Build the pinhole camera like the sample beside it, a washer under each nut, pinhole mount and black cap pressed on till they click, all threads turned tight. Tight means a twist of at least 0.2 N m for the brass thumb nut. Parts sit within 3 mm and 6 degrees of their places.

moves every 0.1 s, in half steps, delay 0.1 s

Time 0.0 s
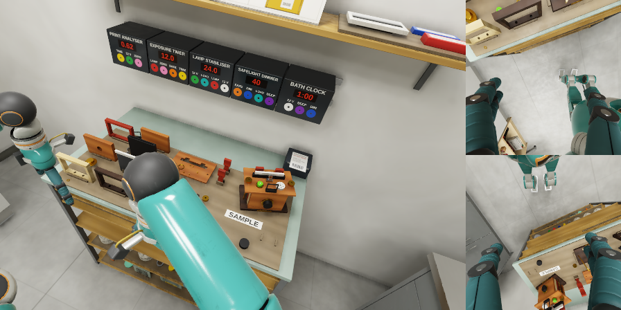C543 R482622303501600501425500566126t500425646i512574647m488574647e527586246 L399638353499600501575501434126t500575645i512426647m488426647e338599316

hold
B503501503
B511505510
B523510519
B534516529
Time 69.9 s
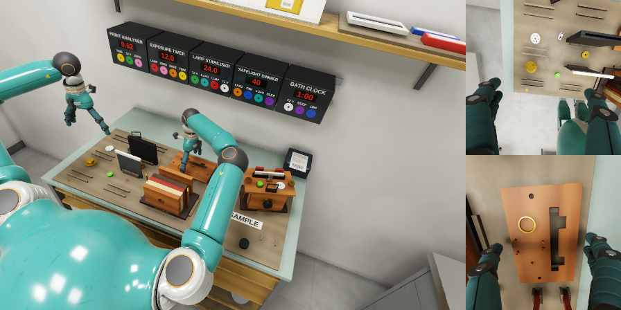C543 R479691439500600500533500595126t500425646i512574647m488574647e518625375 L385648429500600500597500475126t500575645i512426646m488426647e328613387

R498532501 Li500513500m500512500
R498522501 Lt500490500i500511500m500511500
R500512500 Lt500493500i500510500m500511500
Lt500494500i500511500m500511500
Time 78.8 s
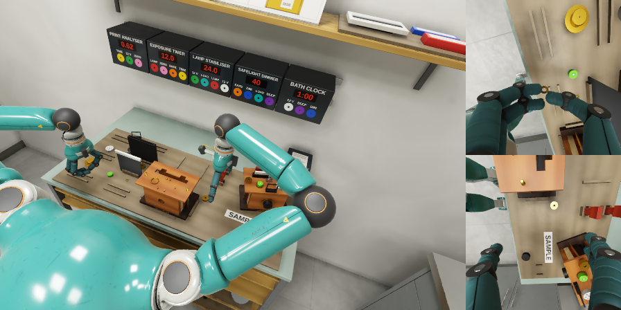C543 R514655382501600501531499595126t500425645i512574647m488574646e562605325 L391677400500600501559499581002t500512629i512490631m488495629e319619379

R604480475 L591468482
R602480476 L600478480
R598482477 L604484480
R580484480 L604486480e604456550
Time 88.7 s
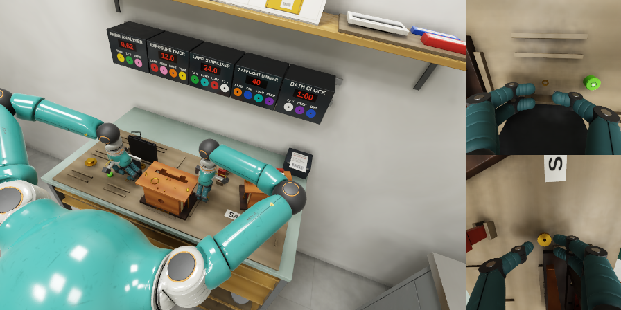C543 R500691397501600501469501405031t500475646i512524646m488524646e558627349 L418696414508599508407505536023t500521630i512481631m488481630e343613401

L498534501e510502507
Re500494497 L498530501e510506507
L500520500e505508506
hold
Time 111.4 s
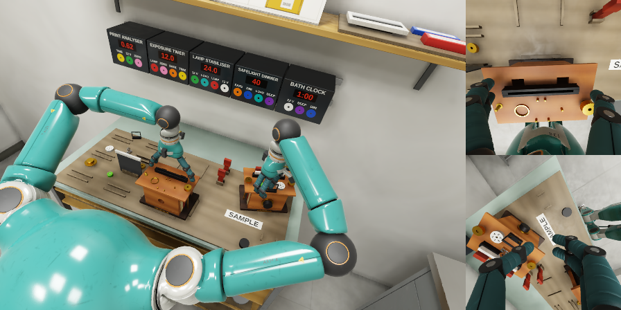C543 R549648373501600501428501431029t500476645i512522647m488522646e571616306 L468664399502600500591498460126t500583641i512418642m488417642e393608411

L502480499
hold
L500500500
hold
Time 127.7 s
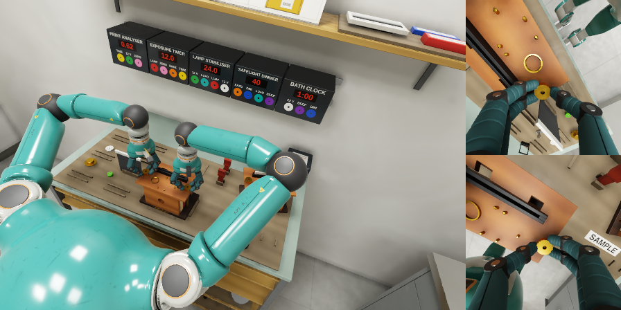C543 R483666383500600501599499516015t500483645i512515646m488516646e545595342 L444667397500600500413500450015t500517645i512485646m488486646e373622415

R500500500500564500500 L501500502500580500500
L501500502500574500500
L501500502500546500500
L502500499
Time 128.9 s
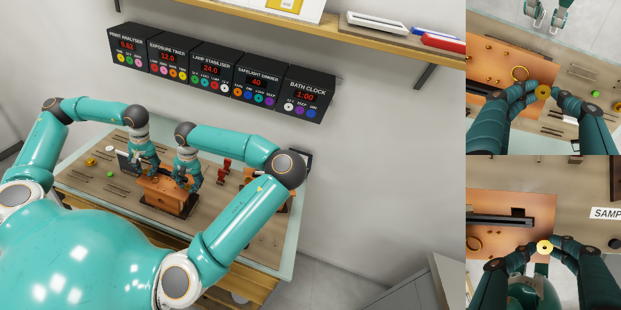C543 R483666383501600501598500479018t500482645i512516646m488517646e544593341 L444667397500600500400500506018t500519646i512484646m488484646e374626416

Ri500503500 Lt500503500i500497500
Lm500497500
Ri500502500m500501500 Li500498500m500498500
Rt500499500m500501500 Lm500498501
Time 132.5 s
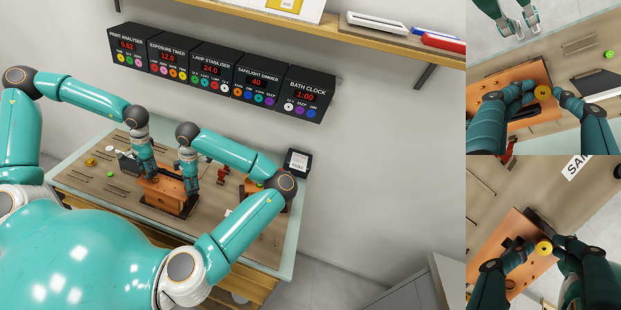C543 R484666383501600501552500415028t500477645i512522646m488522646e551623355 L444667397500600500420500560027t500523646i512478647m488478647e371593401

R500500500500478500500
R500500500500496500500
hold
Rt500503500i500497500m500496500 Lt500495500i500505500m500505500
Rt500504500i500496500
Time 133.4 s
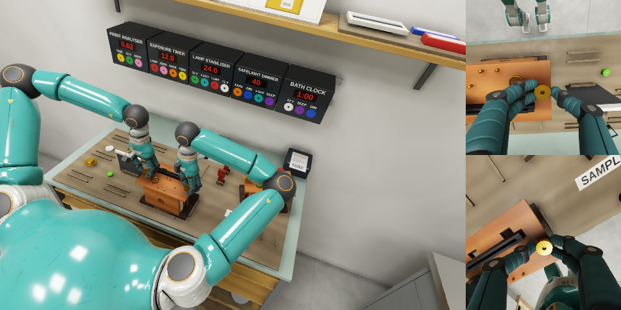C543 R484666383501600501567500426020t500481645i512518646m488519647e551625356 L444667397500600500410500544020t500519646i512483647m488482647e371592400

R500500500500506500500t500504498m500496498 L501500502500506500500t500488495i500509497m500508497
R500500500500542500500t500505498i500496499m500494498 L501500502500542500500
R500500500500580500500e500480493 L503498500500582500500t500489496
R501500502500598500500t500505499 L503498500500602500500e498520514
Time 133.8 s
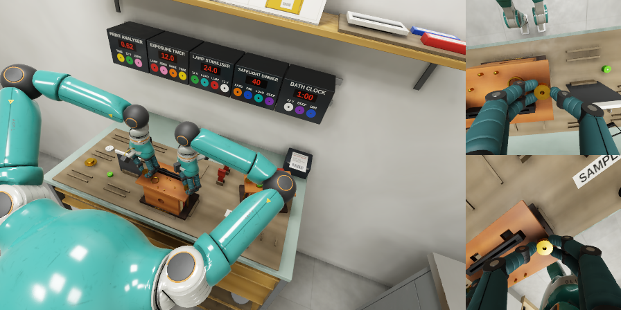C543 R483666383501600501557500418017t500483644i512516646m488518646e551625356 L444667397500600500417500555017t500518645i512484646m488484645e371593400

R501498502501602502500t500506498i500497499m500494499 L503498500502606499500
R500500500501602502500t500507498i500495499 L503498500502606499500
R502500499501602502500i500495498m500493498 L502500499500606500500e500520513
R502500499500602500500t500508497i500494498m500492497e502478489 L502500499500606500500
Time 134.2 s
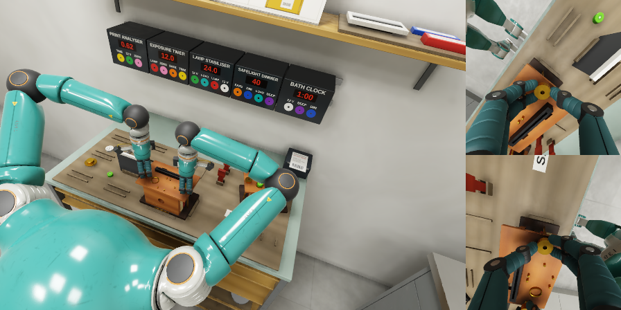C543 R484666384501600501487501401016t500483645i512516646m488517646e551620353 L444667397501600500478500598016t500518645i512484646m488485645e370598404

R500500500500602500500t500506498i500495498m500493498 L502498499500606500500
R500500500500602500500 L502500499500606500500
R500500500501602502500t500507497e500482490 L502500499500606500500
R500500500501600502500t500508497i500494498m500493498 L502498499500606500500
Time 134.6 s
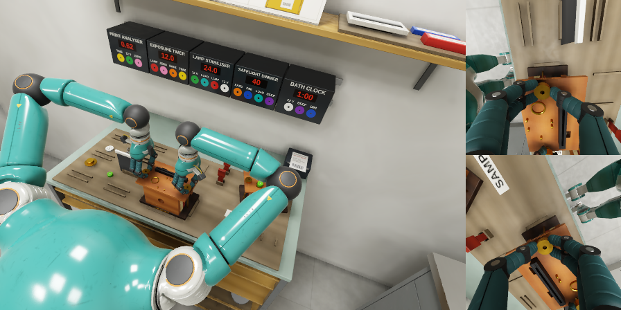C543 R484666383501600500423501436015t500483645i512515646m488516646e551616352 L444667397501600500553500585016t500517645i512483646m488485645e371602407

R500500500501600502500t500510496i500493497m500492497e499478488 L502500499500606500500e502516509
R500500500500602500500 L502500499502606499500
R498500501500602500500 L500498497502606499500i500510497
R498500501501602502500i500493498m500492497e497478490 L499500498500606500500e502518509
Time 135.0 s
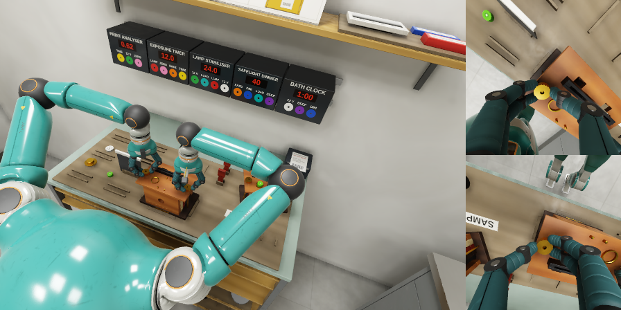C543 R484666383500600501400500506015t500483645i512515645m488516646e551612349 L445667397501600500597499523016t500517645i512483646m488485645e371606409

R500500500501602502500t500509497i500494499m500493498 L500500500500606500500
R500498500500602500500t500511496i500493498m500492498 L500498500500606500500
R498500501500602500500e494480492 L499500498500606500500e503520508
R498500501501602502500t500507497i500496498m500495498 L499500498500606500500
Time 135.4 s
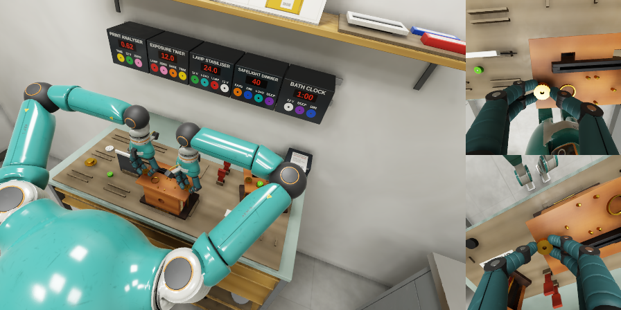C543 R484666383500600501431499572015t500483645i512515646m488516646e551608347 L444667397501600500585499448016t500517645i512483646m488484645e371611411

R499500498501602502500t500508497i500495498m500495498 L500498500500606500500
R498500501500602500500t500510497m500493498e491476492 L500500500500606500500e503518508
R498500501500602500500t500507497i500496498m500495498 L500500500500606500500
R498500501500602500500 L500498500500606500500
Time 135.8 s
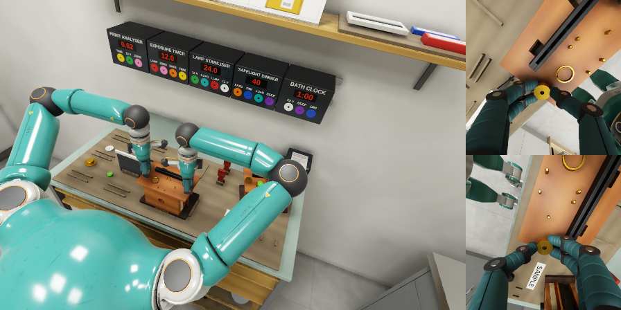C543 R484666383500600501499499600015t500483645i512515645m488516646e549604345 L444667397500600500523500403016t500517645i512484646m488484645e372615413

R500500500500602500500t500507497e491478492 L500500500500606500500e503518508
R498500501500602500500i500496499 L500500500500604500500
R498500501501600502500 L500498500500604500500
R500500500501600502500e490478490 L500498500500606500500e502518503
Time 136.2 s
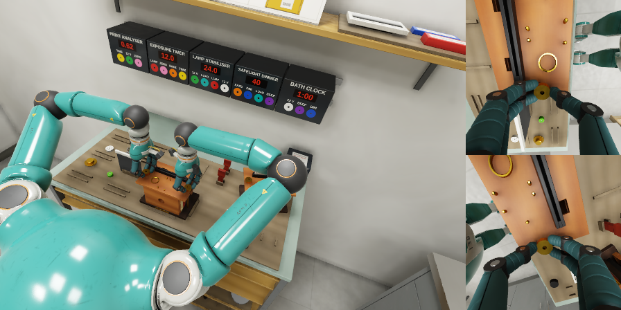C543 R483666383501600501568498573015t500483644i512515645m488516646e547599344 L444667397500600500449500414016t500517645i512484646m488484645e373619414

R500500500500602500500 L501500502500606500500
R500500500500602500500 L501500502500606500500
R500500500500594500500e486478491 L501498502500600500500
R499500498500560500500 L500498500500564500500
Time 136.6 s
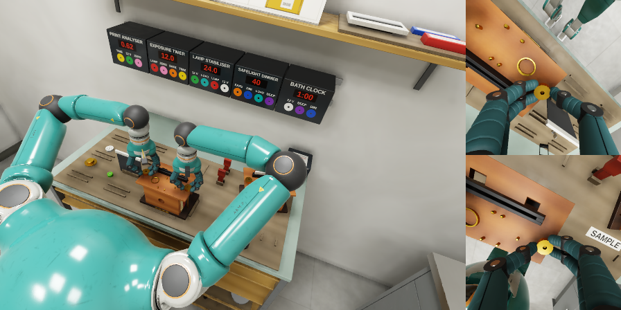C543 R483666383501600502600499508015t500484644i512515646m488517646e545595342 L444667397500600500403500475016t500517645i512484646m488485645e374624416

hold
R499500498498504501500t500507498i500493498m500493498
Rt500509497i500492497m500492497
Rt500510496m500491497
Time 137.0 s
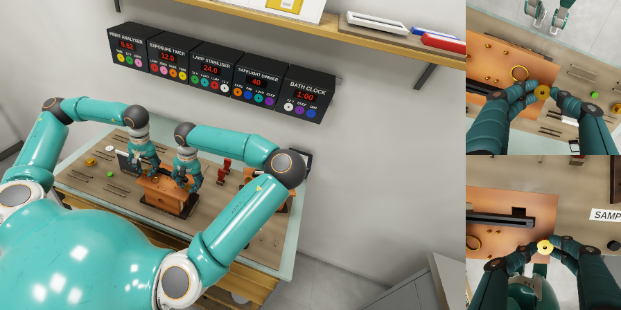C543 R483666383501600501598499481015t500484644i512515646m488517646e544592341 L444667397500600500400500503016t500517645i512484646m488485645e374626416

Rt500507498i500494498m500493498 Lt500492497i500507497m500505498
Rt500502499i500498499m500498499 Lt500497499i500502499m500502499
Rt500499500i500501500m500501500 Lt500501500i500499500m500499500
Rt500498500i500502500m500502500 Lt500502500i500498500m500498500
Rt500496500i500503500m500503500 Lt500503500i500497500m500497500
Ri500503500m500503500 L500500500m500497500
hold
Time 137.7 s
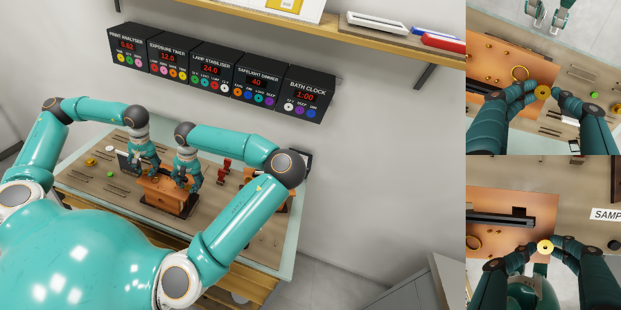C543 R483666383501600501598499481021t500481645i512518646m488519646e544593341 L444667397500600500400500503021t500520645i512481646m488482645e374626416

Rm500501500 Lt500501500i500497500
R500500500500492500500i500501500 L500500500500494500500t500501500m500498501
R502500499500458500500 L500500500500458500500t500501500m500498501e495488496
R502500499500420500500 L500500500500418500500t500501500m500498501
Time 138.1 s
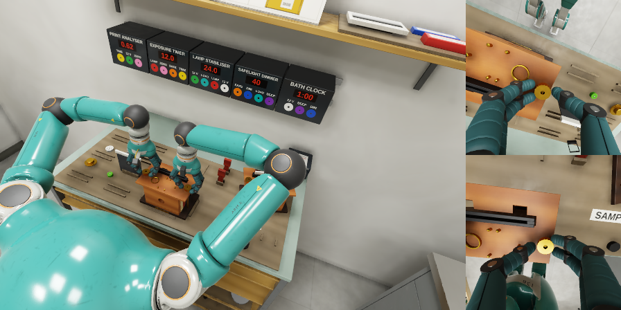C543 R483666383501600501599499487024t500479645i512520646m488521646e544593342 L444667397500600500400500498025t500522645i512479646m488480646e374626416

R500498500500402500500t500499500 L500500497500398500500e494474492
R500500500500398500500i500501500m500501500 L500500497500394500500
R502500499500398500500t500498500e510518507 L500500500500394500500
R502500499500398500500 L500500500500394500500m500499500
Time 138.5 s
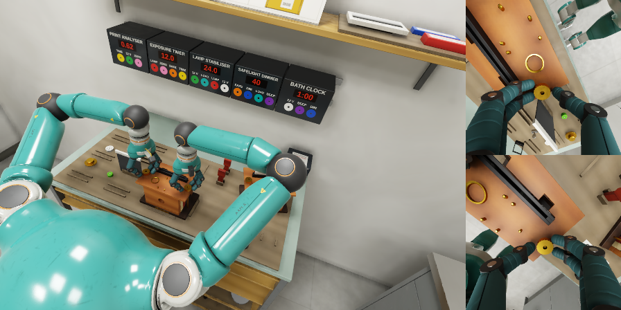C543 R483666383501600501584499555025t500479645i512521646m488521646e546597344 L444667397500600500428500431027t500522645i512478646m488479646e373621415

R502500499500398500500t500499501i500501501 L502500499500394500500
R503502500500398500500t500499501e508520507 L502500499500394500500e497478492
R503500500500398500500 L501500502500394500500
R502498499499398498500 L501498502500394500500
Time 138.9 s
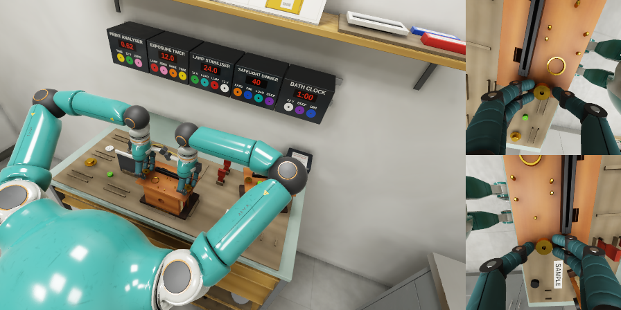C543 R484667383501600501523499597028t500477646i512522647m488522646e548602345 L444667397500600500498500400027t500523645i512478646m488478646e372617414

R500500500499398498500e504518509 L500500500500394500500e497478492
R501500502500398500500 L500500500500394500500
R501500502500398500500 L501500502500396500500
R503500500499398498500e504518509 L501500502500396500500e497478490
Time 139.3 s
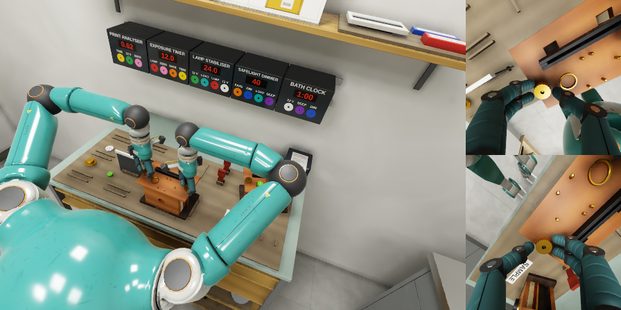C543 R484666383501600501450499587028t500477646i512522647m488522646e550606347 L444667397500600500569500427027t500523645i512478646m488478646e372613412

R501500502499398498500 L501500502500394500500
R500500500500398500500 L500500500500394500500
R501502502500398500500e503518508 L500500500500394500500
R501500502499398498500 L501500502500394500500
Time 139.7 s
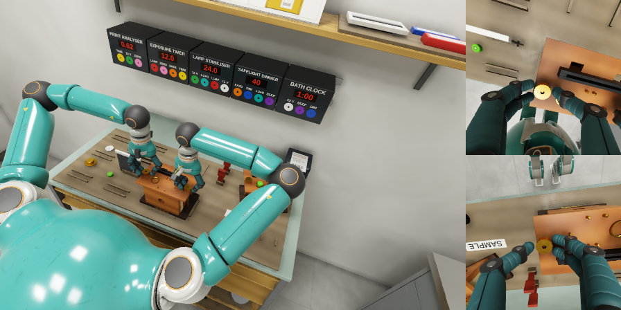C543 R484666383501600501404500529028t500477646i512522647m488522646e551611349 L444667397500600500600500497027t500523645i512478646m488478646e371609410

R498500501499398498500 L500500503500394500500e499478488
R498500501499398498500 L498500501500394500500
R501500502500398500500e502516506 L500500500500394500500
R501500502500398500500 L500500500500396500500
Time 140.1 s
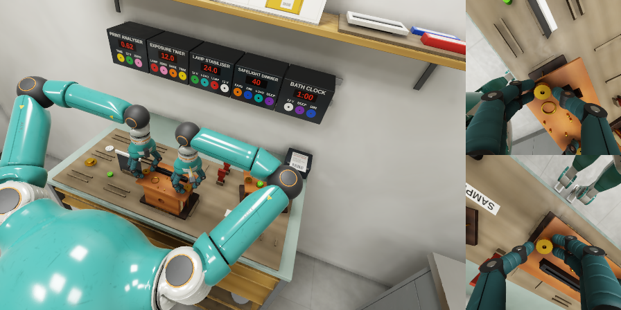C543 R484666383501600501410502456028t500477646i512522647m488522646e551615351 L444667397501600500573500568027t500522645i512478646m488478646e371604408

R500500500499398498500 L498500501500396500500e501474484
R498500501499398498500 L497500500500394500500
R498500501499398498500 L498500501500394500500
R500500500499398498500e500516507 L498500501500394500500
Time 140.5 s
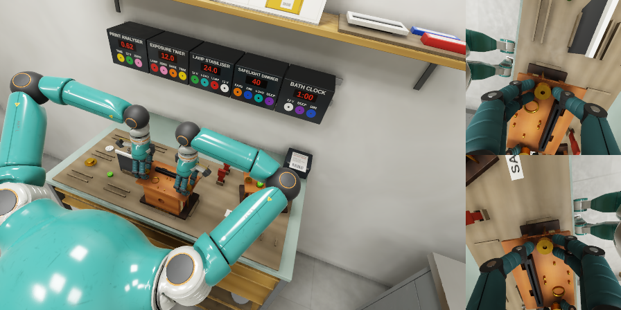C543 R484666384501600501465502406028t500477646i512522647m488522646e552619353 L444667397501600500504500600027t500522645i512478646m488478646e371599405

R500500500498398501500 L500500500500394500500
R500500500498400501500 L499500498500394500500e502474483
R500500500500398500500 L499500498500394500500
R499500498500404500500e498514507 L499498498500402500500
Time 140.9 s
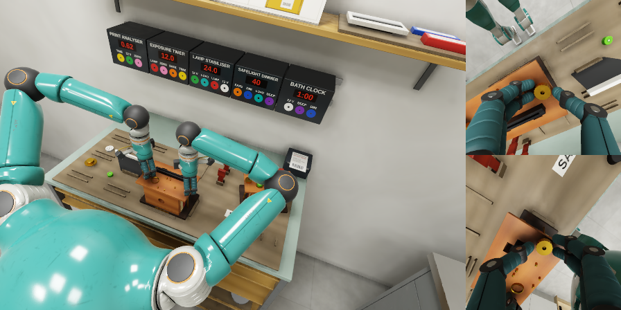C543 R484666384500600501538501408028t500477646i512522647m488522646e552623354 L444667397500600501432500574027t500522645i512478646m488478646e371595402

R499502498499440498500 L500500500500438500500
hold
R498500501500496500500
L500500500500500500500
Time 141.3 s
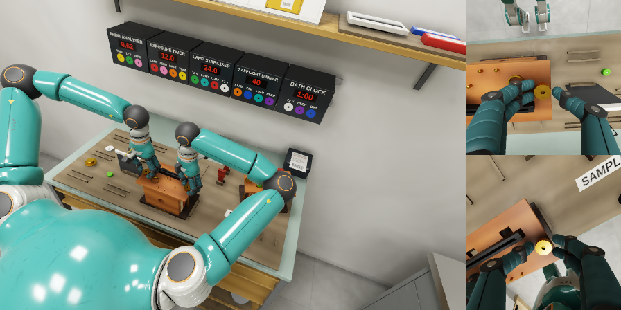C543 R484666383501600501569500427028t500477646i512522647m488522646e551625355 L444667397500600501410500544027t500522645i512478646m488478646e371592400

R500500500
Rt500505500i500495500m500496500 Lt500497500i500504500m500504500
Ri500494500m500495500 Lt500496500m500505500
Rt500505500 Li500504500
Rt500501499i500498499m500499500 Li500501500m500501500
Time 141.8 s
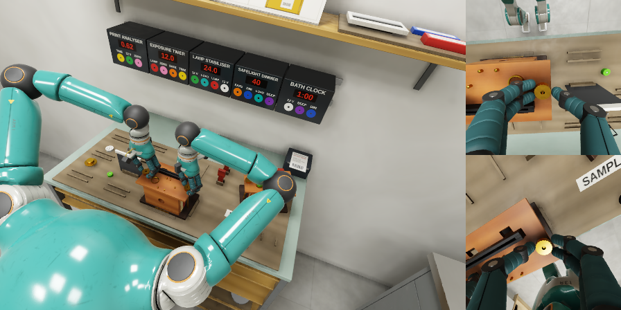C543 R484666383501600501569500428022t500480646i512519647m488519646e551625355 L444667397500600501410500544023t500520645i512480646m488480646e371592400

Rt500505498i500497498m500498499 Lt500497499i500502499m500502499
Rt500510496i500494497m500494497 Lt500493497i500505498m500505498
Rt500513495i500491497m500491497 Lt500488495i500509497m500509497
Lt500489496
R500498500500508500500 L500498500500508500500
R500498500500542500500 L500498500500544500500m500508498
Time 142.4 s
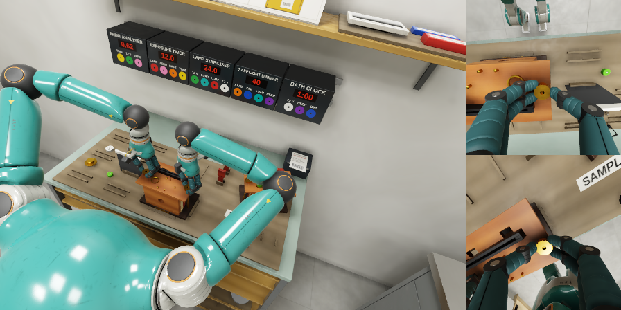C543 R484667383501600501569500428016t500483645i512514645m488517646e551625356 L444667397500600500410500544016t500517644i512484645m488484646e371592400

R501498502500580500500t500512496 L502498499500582500500
R501498502501598502500m500492498e503478490 L503500500500602500500t500489496e500518513
R500498500503602500500 L503500500500606500500
R502500499500602500500i500492497m500490497 L502498499500606500500
